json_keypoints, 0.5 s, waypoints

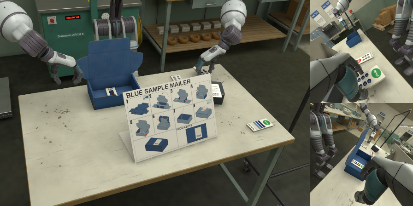R 506 -406 163, -6 0 -100, 2 100 0, 51, tips 21 23 153, 30 94 154, 6 94 154. L 474 365 58, 0 -1 -100, -10 99 -1, 50, tips 21 -21 153, 30 -91 154, 6 -92 154. Base. Camera 1746 -535 1019, -71 34 -62, 37 93 8
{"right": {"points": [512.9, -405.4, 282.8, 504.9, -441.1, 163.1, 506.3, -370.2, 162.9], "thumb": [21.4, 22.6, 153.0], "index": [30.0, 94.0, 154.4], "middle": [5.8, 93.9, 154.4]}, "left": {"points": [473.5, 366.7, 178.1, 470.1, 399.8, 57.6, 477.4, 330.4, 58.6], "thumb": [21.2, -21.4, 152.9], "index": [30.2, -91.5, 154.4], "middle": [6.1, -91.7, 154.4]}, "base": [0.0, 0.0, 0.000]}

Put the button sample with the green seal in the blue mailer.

{"right": {"points": [513.1, -405.3, 281.3, 504.9, -440.7, 161.7, 506.2, -370.4, 161.4], "thumb": [21.3, 22.4, 152.9], "index": [29.9, 93.2, 154.3], "middle": [5.7, 94.3, 154.4]}, "left": {"points": [475.9, 353.7, 209.1, 472.4, 379.3, 88.7, 477.9, 324.5, 89.5], "thumb": [22.7, -38.5, 150.0], "index": [30.0, -81.1, 152.4], "middle": [6.1, -86.1, 153.1]}, "base": [0.0, -0.1, 0.000]}
